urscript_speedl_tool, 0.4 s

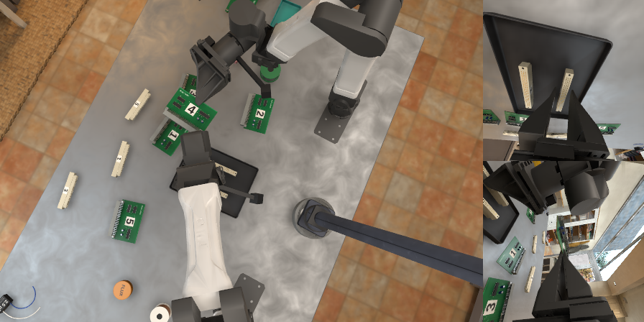R -87 705 241, -72 1 -69, 2 -100 -3, 1. L -71 839 58, -20 98 6, -42 -3 -91, 26. Camera 866, 0 99 15, 100 0 0

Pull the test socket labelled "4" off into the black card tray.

speedl(in_tool([0.002, 0.000, 0.000, 0.02, 0.01, -0.01]), a=5) # right
rq_move(255) # right
speedl(in_tool([-0.014, -0.001, -0.051, 0.02, -0.01, 0.00]), a=5) # left
rq_move(167) # left
